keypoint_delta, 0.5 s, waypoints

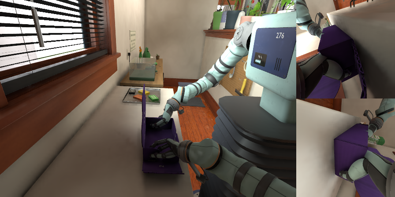R 33 398 620, -80 60 6, -8 1 -100, 5, tips 11 29 103, 18 46 104, 3 48 103. L 26 394 427, -88 47 1, 2 5 -100, 0, tips 13 -34 104, 18 -44 105, 1 -44 105. Base. Camera 424, 1 40 92, 100 -2 0

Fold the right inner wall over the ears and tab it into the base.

R502507502492492491494491501t503515494i500493497m500499500 L499511498495490501495490501t503481492i498511495m503507496 B500500500
